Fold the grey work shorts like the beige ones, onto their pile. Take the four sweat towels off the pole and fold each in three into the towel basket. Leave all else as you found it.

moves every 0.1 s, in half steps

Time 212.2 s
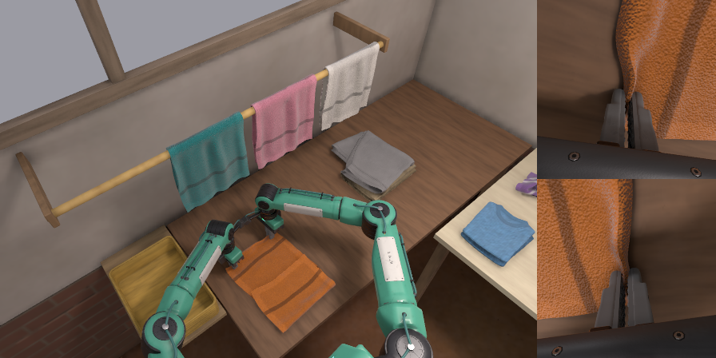C550 R490816442501600490435508575004e575751414 L455815412509600498571492430004e426742326

R503480495510500510500 L504482493512506509500
R506470493514500513500 L504472491516508512500
R506466491513500515500 L504466491518510512500
R506466489513500515500 L508468490516508512500
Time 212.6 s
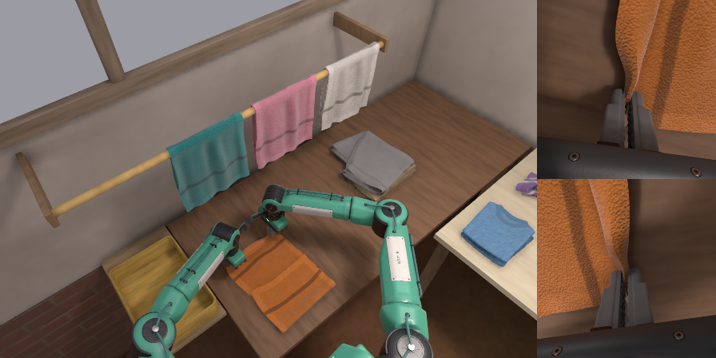C550 R491811441492600499434495575004e583749413 L456810411501600509567506426004e421736323

R509464488515500515500 L509468488518506512500
R511464486515500515500 L512466484518504512500e491456486
R514462483515500517500 L514462481518502512500e493452484
R517462479515498517500 L517462477518502512500e495454485
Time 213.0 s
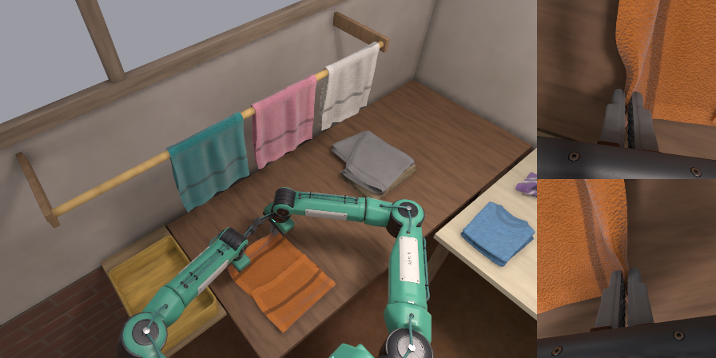C550 R493803438480597510436479574004e594747411 L459803408493597522564521426004e419726319

R520462476515498517500 L520462476520502512500e497452483
R522464474515498517500 L520464474520500510500
R524466474515500517500 L520468472518500510500
R524472472513500515500 L522474472516502510500
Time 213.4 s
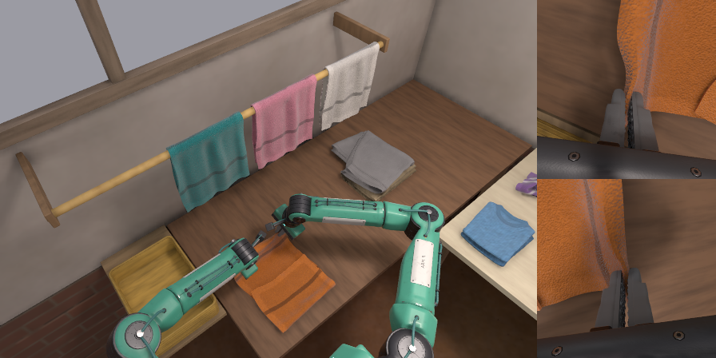C550 R498796433468592520439463570004e606747407 L464796403485592535561536430004e418715315

R525478471510498512500 L525478471514502509500
R525482471504498509500 L527482469509500506500
R527484469503498507500e539494482 L527486467508500502500e511476496
R530484465503498507500 L527486467508502502500
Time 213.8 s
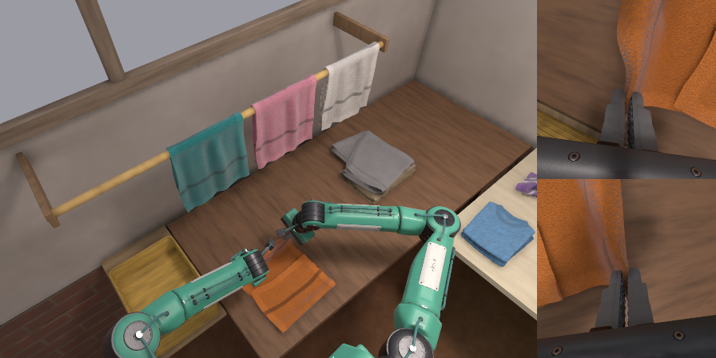C550 R504793427462589523441457568004e616746403 L470793397482589542559544432004e420708313

R530484464503498507500 L530486465506502501500
R530488465503500505500 L530486465506502501500
R532490466503500505500 L530490464505502503500
R532492466503498507500 L530492465505500503500
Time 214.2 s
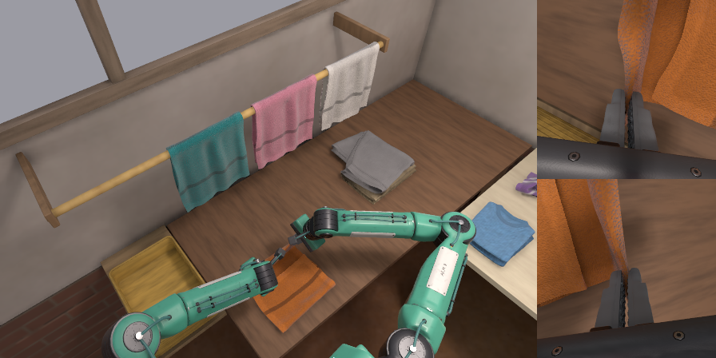C550 R511790420458587525442453567004e625746398 L476790390481587546557548433004e421704311

R530494464 L532494466506500501500e514486501
R530498465499498504500 L530498465504502499500e510488500
R530502465496498501500 L530504464501502496500e504496501
R530506464494498499500 L530508464497502493500e502502502
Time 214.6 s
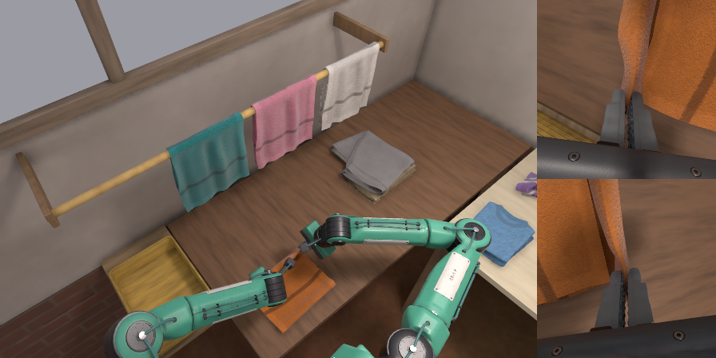C550 R517791413455587523442453567004e634747392 L483791383483586548558548434004e423701311

R532512464495498497500 L530512464495502493500
R532516464495498497500 L530514464497502493500
R530518465492498498500 L530518464497502493500
R530518465492498498500 L530520465497500493500
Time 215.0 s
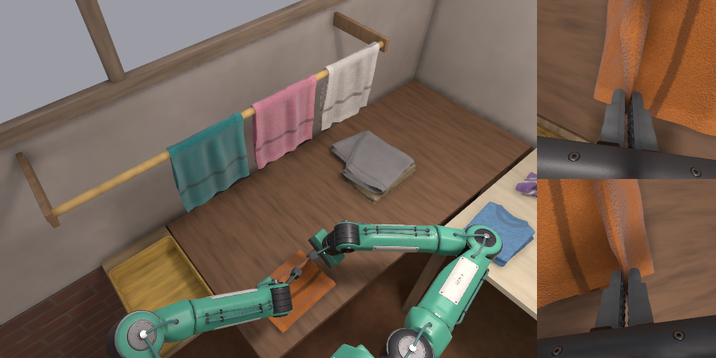C550 R524794406457588518441457568004e640747387 L490794376488588546559543432004e423703312

R529520467493498496500 L529522467495500493500
R529522467493500496500 L527522467495502493500
R527524469493500496500 L526524467495502493500e504514511
R525526471491500494500 L525526469493500492500e506516511
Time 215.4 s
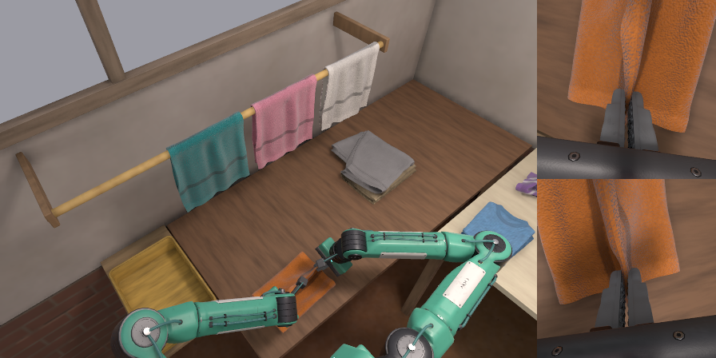C550 R530800399459590513440462570004e645748382 L496800369493590543561538430004e424706314

R526530473491498494500 L525530471493500492500e503522513
R524532472491498494500 L524532472493502492500e501528515
R519524477493500494500 L519526477495502493500e499524512
R514518484495500495500 L512520482495500495500e500516508
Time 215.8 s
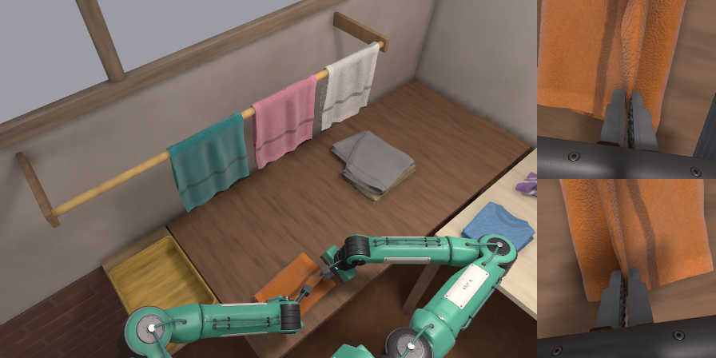C550 R535806394462592507438469572004e647748379 L500806365498592539562532428004e425710317

R506510491
L501502494
hold
R500496498
hold
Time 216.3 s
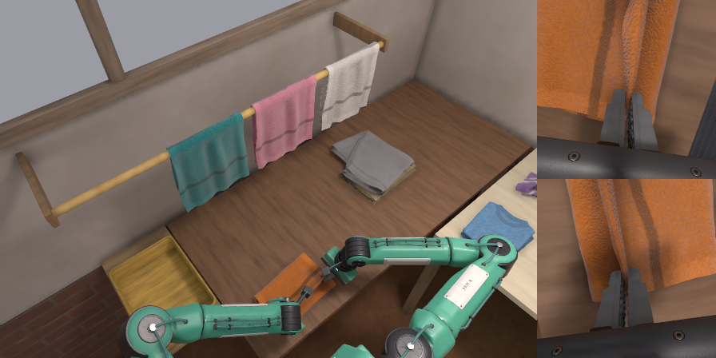C550 R535807394463593506437470572004e647748379 L501807364498592538562531428004e425711318

R500498498
R500504498 L500502498
R500508498500500502500 L498508498500500498500
R502510498 L499512496
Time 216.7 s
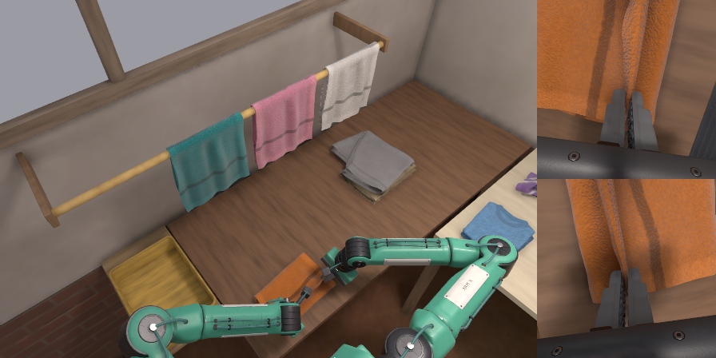C550 R535808394462592506438469572004e648748379 L501808364499592538563531428004e425712318

R503510497500500500540 L499510496500500500540
R504506493 L504506493500500500500
R506500491498500498500 L506500491498500498500
R506496491 L506496491
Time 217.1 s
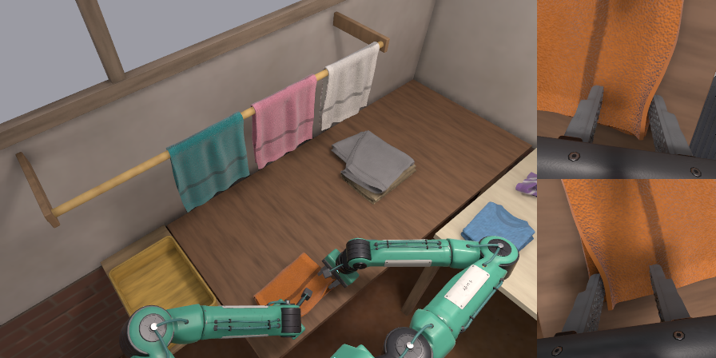C550 R536809393463593506437470572044e648748378 L502809363500593538563530428044e425713318

R506494491498500498500 L506494491498500498500
R506494491498500498500 L506496491498500498500
R506494489497500497500 L506496491497500497500
R507492485493500494500 L509492488493500494500
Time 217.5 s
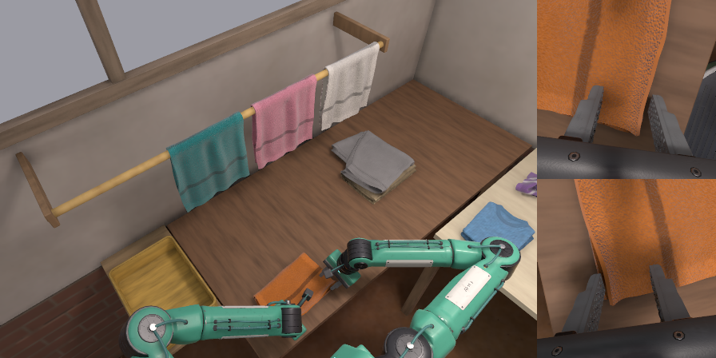C550 R538809391465593504437473573044e649748377 L503809362501593536563527427044e425713318

R512488482491500492500 L512488484491500492500
R512486482490500492500 L514486483490500492500
R512488482490500492500 L512486482490500492500
R509492488 L509490488
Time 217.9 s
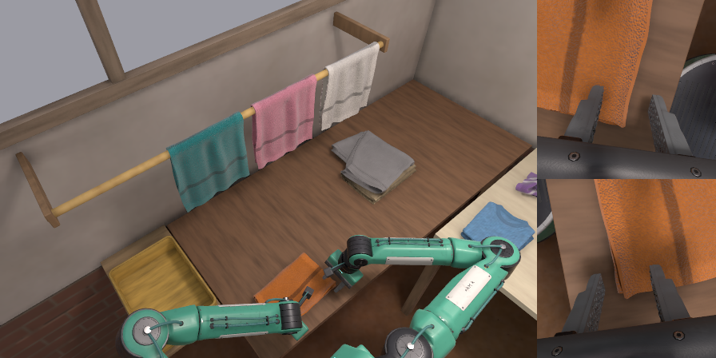C550 R540806388470595497436482574044e649748377 L506806358507595529565518426044e422714317

L503496495498500498500
hold
hold
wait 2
R498498500 L498500498
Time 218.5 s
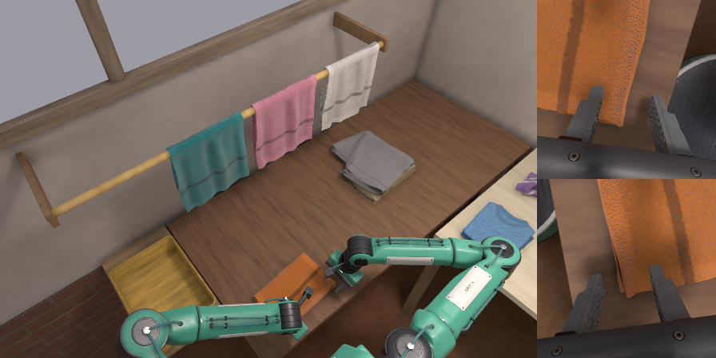C550 R540806388470595497436482574044e649748377 L506806358508596529565517426044e422714317

L498502498
hold
R500500498
hold
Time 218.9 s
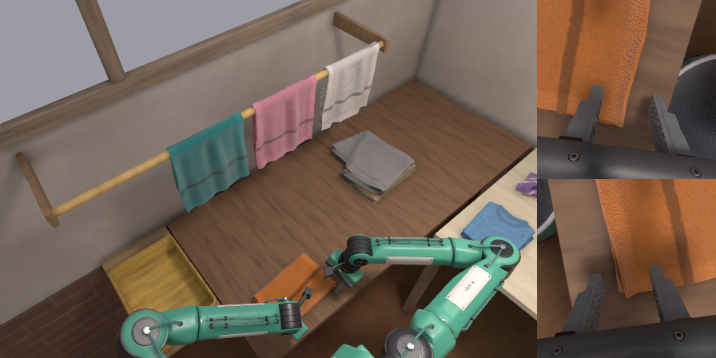C550 R540806388470595497436482574044e649748378 L506807358508596529565517426044e422715317

hold
R498482498499500496503 L498484498498500500503
R496466499499502494506 L498466500494500499506e500484492
R493450505498502489500 L493450503490500500500e495476487
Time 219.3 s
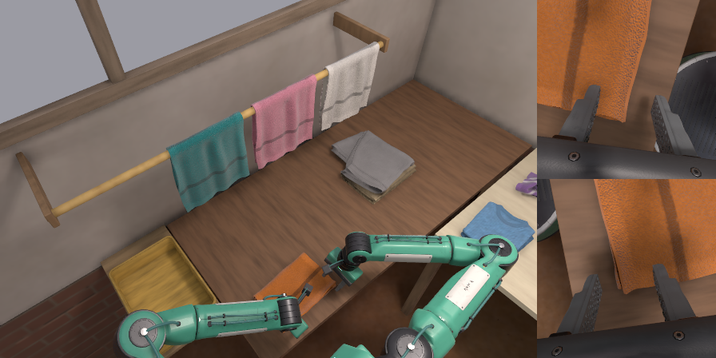C550 R540802388473596497436485575050e647748379 L505802359508596526565515425050e421713316

R491444506499500487504 L491442506487500501504
R487446512499500485500 L488446510487500501500
R485454513497502485500 L485454513488500499500
R480464518497502487500 L482464517488500499500
